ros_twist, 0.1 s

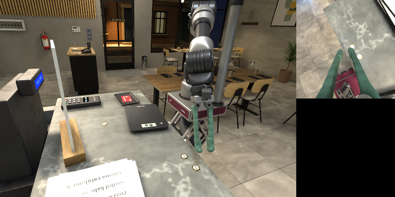R 389 561 62, 9 43 -90, 96 -28 -4, 19. Camera 704 873 400, -34 -85 -41, -93 36 3

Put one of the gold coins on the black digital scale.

twist: {linear: {x: 0.002, y: -0.005, z: -0.008}, angular: {x: 0.00, y: 0.00, z: 0.00}}
gripper: {position: 0.019}
